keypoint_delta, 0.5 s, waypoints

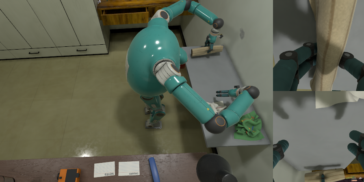R 573 930 542, -1 87 50, -100 0 -2, 101, tips 0 -60 145, 12 58 147, -12 58 146. L 555 942 990, 0 100 -2, 6 -2 -100, 12, tips 0 31 145, 12 3 145, -12 2 145. Base. Camera 1840, -4 85 53, 100 5 0

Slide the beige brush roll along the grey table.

R500500500495500500504500500t500500500i500500500m500500500 L501501505498500511501499488t500493498i500505498m500505497
